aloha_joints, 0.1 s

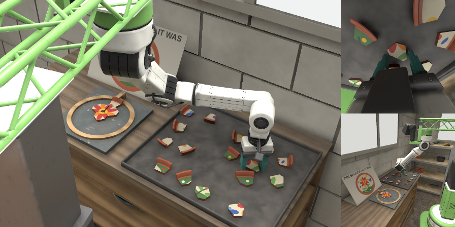R joints -10 42 91 92 -42 -92 -107, 584 -326 874, 0 0 -100, 42 -91 0, 57. Torso joints 594. Base. Camera -504 -438 1970, 72 27 -63, 36 -93 1
[-0.172, 0.732, 1.584, 1.614, -0.736, -1.597, -1.876, 0.61, 0.594, 0.000, 0.000, 0.000]

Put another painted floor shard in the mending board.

[-0.173, 0.729, 1.586, 1.606, -0.732, -1.590, -1.872, 0.61, 0.594, 0.000, 0.000, 0.000]
